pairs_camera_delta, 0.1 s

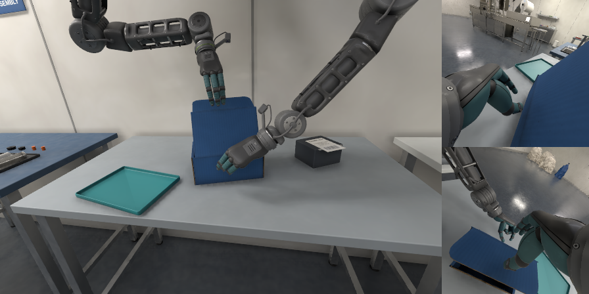R -4 -157 642, 16 87 46, 11 45 -89, 73, tips 15 4 124, 21 91 125, 4 93 125, -12 93 122. L 12 54 624, -45 50 74, 71 -31 64, 14, tips 15 -27 124, 15 -67 126, 7 -43 74, -10 -40 66. Base. Camera 366, -6 -93 -37

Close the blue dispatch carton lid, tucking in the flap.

R: position x=+1 y=+14 z=+14 rotation rx=+2.1 ry=-0.1 rz=+0.1 grip=-18 thumb thumb_x=+1 thumb_y=+8 thumb_z=+0 index index_x=+0 index_y=-5 index_z=+1 middle middle_x=+0 middle_y=-5 middle_z=+0 ring ring_x=+0 ring_y=-4 ring_z=+0 | L: position x=-1 y=-2 z=+5 rotation rx=+0.0 ry=-0.5 rz=-0.2 grip=-1 thumb thumb_x=+0 thumb_y=+0 thumb_z=+0 index index_x=+0 index_y=+0 index_z=+0 middle middle_x=+0 middle_y=+0 middle_z=+0 ring ring_x=+0 ring_y=+0 ring_z=-1
